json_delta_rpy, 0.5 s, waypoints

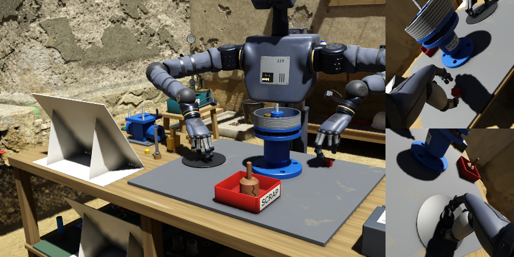R 526 -131 32, 0 0 -100, 62 78 0, 56, tips 15 11 124, 24 82 125, 7 82 125, -10 40 66, -21 39 60. L 418 280 59, 0 -1 -100, -86 52 0, 46, tips 15 -16 124, 23 -77 126, 7 -77 125, -9 -40 66, -21 -39 59. Camera 1776 532 536, -84 -47 -27, -48 88 -5

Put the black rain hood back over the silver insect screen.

{"right": {"position": {"x": -0.8, "y": 0.3, "z": -0.1}, "rotation": {"roll": 0.0, "pitch": -0.1, "yaw": 0.0}, "grip": 0.33, "thumb": {"thumb_x": 0.0, "thumb_y": 13.0, "thumb_z": 0.0}, "index": {"index_x": 0.0, "index_y": -12.0, "index_z": 0.0}, "middle": {"middle_x": -1.0, "middle_y": -12.0, "middle_z": 0.0}, "ring": {"ring_x": -0.1, "ring_y": 0.0, "ring_z": 0.1}, "little": {"little_x": 0.3, "little_y": 0.0, "little_z": 0.0}}, "left": {"position": {"x": -0.2, "y": 0.2, "z": 0.1}, "thumb": {"thumb_x": -0.3, "thumb_y": 0.5, "thumb_z": 0.0}, "index": {"index_x": 0.0, "index_y": -0.1, "index_z": 0.0}, "middle": {"middle_x": 0.0, "middle_y": -0.1, "middle_z": 0.0}, "ring": {"ring_x": 0.0, "ring_y": 0.0, "ring_z": 0.2}, "little": {"little_x": -0.4, "little_y": 0.1, "little_z": -0.7}}}
